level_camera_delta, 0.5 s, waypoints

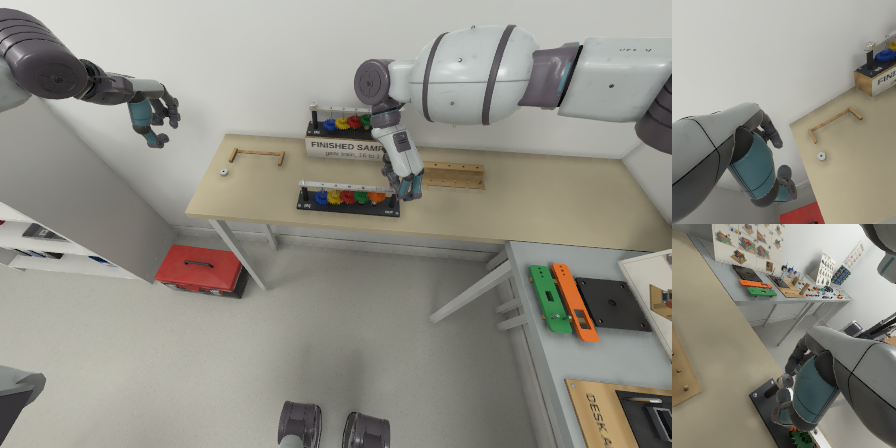R 155 496 423, 0 100 0, 40 0 -91, 16, tips 24 32 134, 26 84 135, 8 54 93. L -401 393 508, 0 100 1, -5 1 -100, 19, tips 24 -31 133, 25 -86 135, 9 -54 93. Base. Camera 577, 0 84 54, 100 0 0

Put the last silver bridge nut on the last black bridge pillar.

R500500501500500500501t500499500i500500500m500500500 L550685544504457501499t500500500i500499500m500500500 B500500500
